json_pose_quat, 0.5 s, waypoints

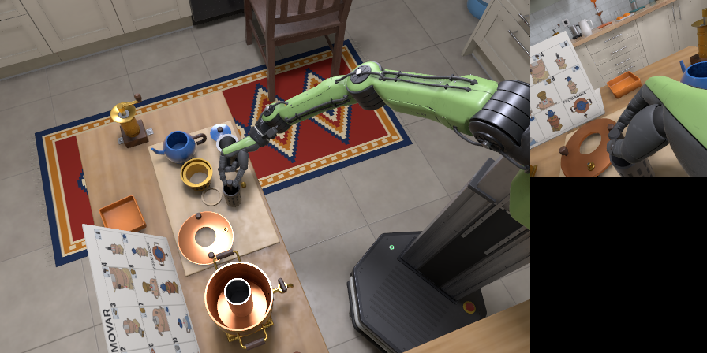R 347 -636 133, 70 43 -58, 53 -85 0, 3, tips 15 35 124, 15 62 125, 7 44 66, -10 40 58. Camera 677 -189 1249, -33 -31 -89, -67 74 -1
{"arm": {"position": [0.347, -0.636, 0.133], "rotation": [0.126, -0.854, -0.242, -0.443], "gripper": 0.003, "thumb": [0.015, 0.035, 0.124], "index": [0.015, 0.062, 0.125], "middle": [0.007, 0.044, 0.066], "ring": [-0.010, 0.040, 0.058]}}

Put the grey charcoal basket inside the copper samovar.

{"arm": {"position": [0.347, -0.636, 0.157], "rotation": [0.143, -0.845, -0.272, -0.438], "gripper": 0.000, "thumb": [0.017, 0.055, 0.117], "index": [0.019, 0.042, 0.118], "middle": [0.007, 0.045, 0.063], "ring": [-0.010, 0.043, 0.055]}}
